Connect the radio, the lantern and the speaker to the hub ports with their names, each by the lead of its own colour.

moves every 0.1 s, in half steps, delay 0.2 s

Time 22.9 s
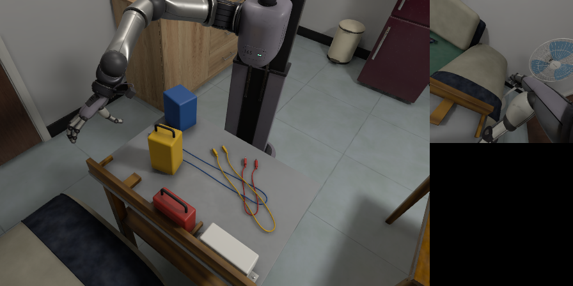C547 R428651395512598482422498438080t513469589i518610590m503611591r490611587e456597491

hold
hold
hold
hold
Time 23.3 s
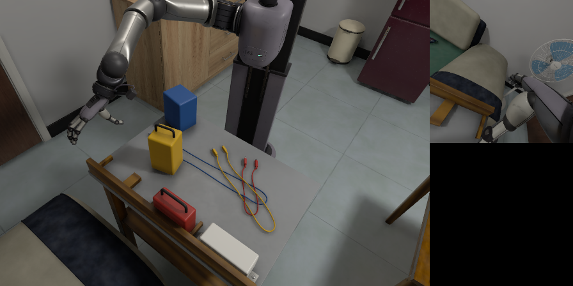C547 R428651395511598483422498438080t513469589i518610590m503611591r490611587e456597491

R521478506500494502500t500505505i500491507m500492506r500493506
R543458513498486502500t500512510i500487510m500488510r500488509
R573442522499476504500i500486510m500488509r500488509
R595442530497468507500i500492505m500494504r500495504
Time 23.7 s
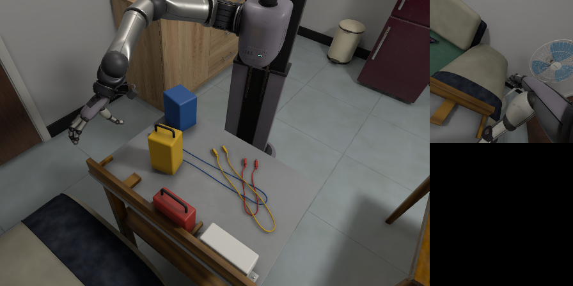C547 R430650395511598483423498436080t513472592i518606594m503606594r490607591e456597491

R614458535497462507500t500504502i500496502m500495503r500496503
R622476538497458507500t500504502r500497502
R626502537497456505500t500502501i500495502m500496501
R622520536497458505500t500494497i501500500m500499500
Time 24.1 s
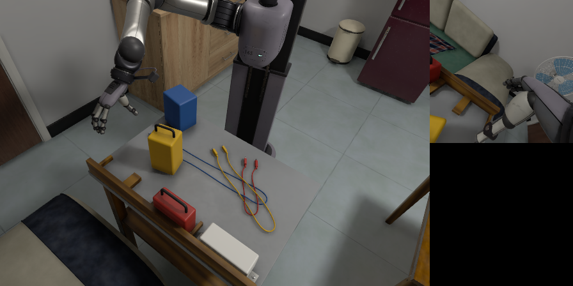C547 R445641400511598483436494424080t513482599i518595601m503597602r490598598e454591499

R607536532497464505500t500499500i500501500
R586540526496470503500t500509503i500496501m500497501
R556530517498480502500t500502500i500501499m500501500
Rt500501500m500501500
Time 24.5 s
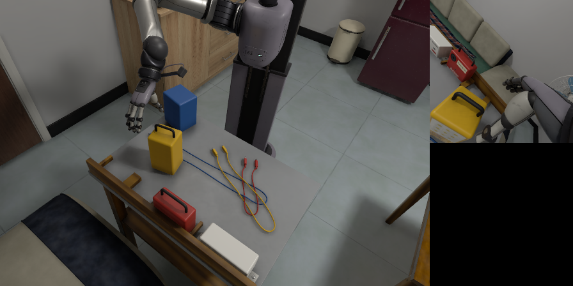C547 R464645405511598484455490411080t513481599i518594602m503595602r490596599e452591506

Rt500498499
Ri500501500
hold
hold
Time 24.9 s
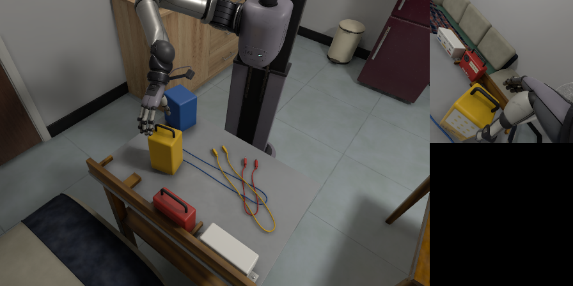C547 R469648407512598484461489408080t513484600i518595601m503595603r490596599e452592506

hold
hold
R502500500
hold
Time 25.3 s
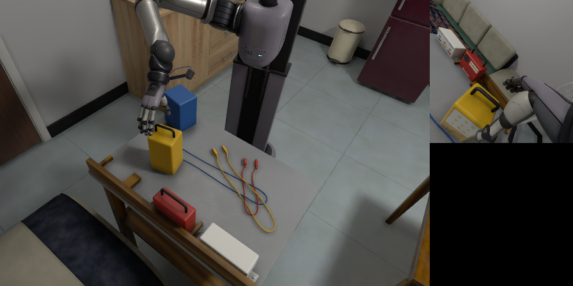C547 R469648407512598484461490408080t513484600i518595601m503595603r490596599e452592506

hold
R507516495
R512534490
R516556487500500498500
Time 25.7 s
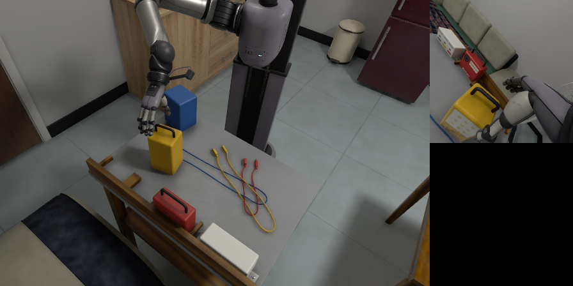C547 R469648407512598484461490408080t513484600i518595601m503595603r490596599e452592506

R516564487
R514562489
R511552492
R507532495
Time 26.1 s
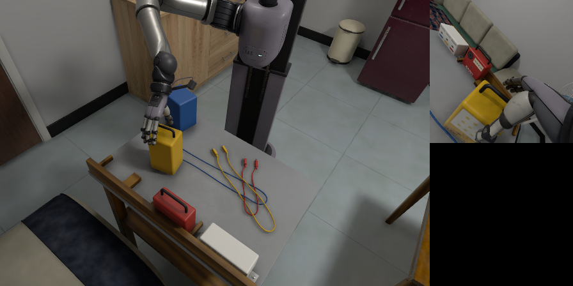C547 R471657405513598484461490408080t513484600i518595601m503595603r490596599e452594503

hold
R502504500
hold
hold
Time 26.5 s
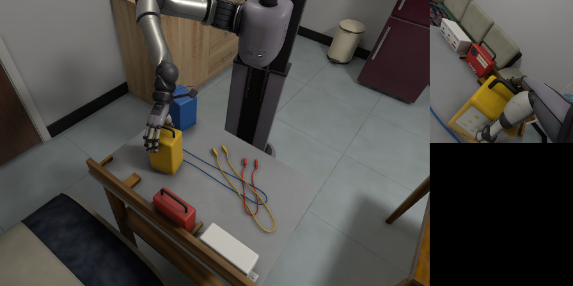C547 R472662404513598484461490408080t513484600i518595601m503595603r490596599e453596499

Rt500499500
Ri500494503m500495503r500495503
hold
Ri500494503m500494502r500495503
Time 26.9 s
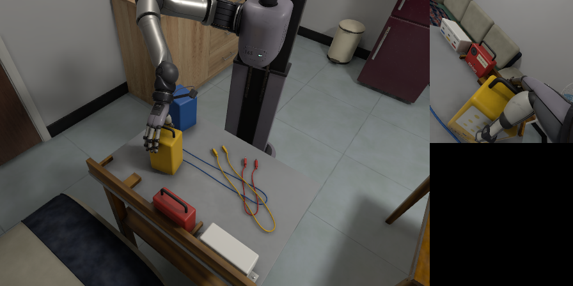C547 R472663404513598484461490408080t513484600i518594601m503595603r490596599e452596499

Ri500496502m500494501r500494501
Ri500496501m500495500r500494500
Ri500501500m500495500
Rm500496500r500495500
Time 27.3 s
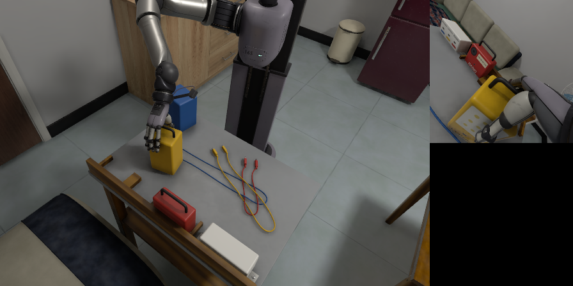C547 R472663404513598484461490408080t513483600i518588605m503587605r490588602e452596499

Rm500495500r500494500
Ri500501500m500495500
Rm500495500r499495500
Rm500495500r499495500
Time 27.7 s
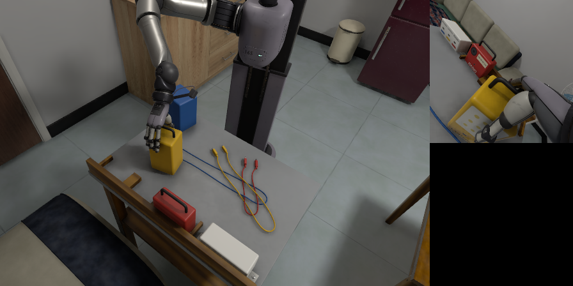C547 R472663404513598484461490408080t513483600i518589604m504581605r490581602e452596499

Rm500495500r500495500
Rm500495500r500495500
Rt500509503i500496502m500499500r500501500
Rt500525505i499487503m500495499r500502500
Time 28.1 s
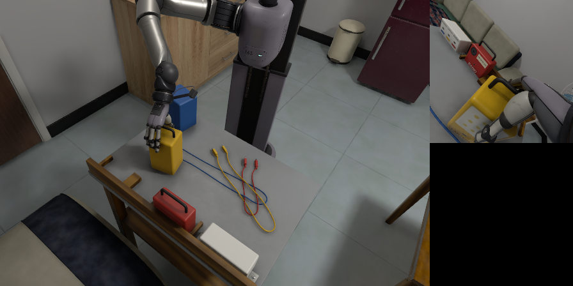C547 R472663404513598484461490408080t513483600i518589604m504576605r489576602e452596499

Rt500538504i499479504m500489499
Rt500536501i499479503m500485498r501493500
Rr501490500
Ri499478503r500492500
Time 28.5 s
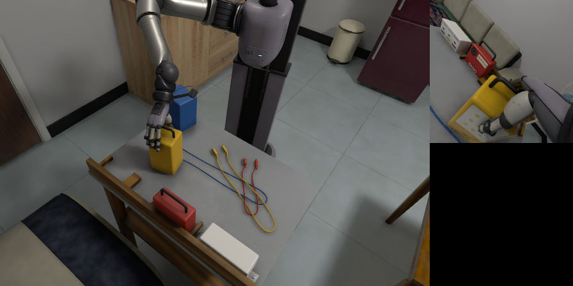C547 R472662404513598483461489408074t513494603i518586605m503577605r489578602e452596500

Rt500531500r500494500
hold
hold
hold
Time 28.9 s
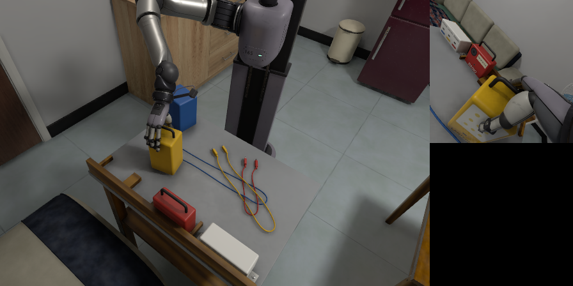C547 R472662404513598483461489408074t513495604i517585605m503577605r489577602e452596500

hold
hold
hold
R502496500t499530500r500493501e498506500
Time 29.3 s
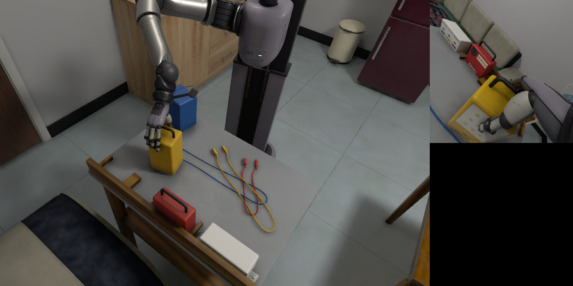C547 R472662404513598483461489408074t513495604i517585605m503577605r489578602e452596500

R502490500
R502482500t498530500r501492500
R502470500
R504460499
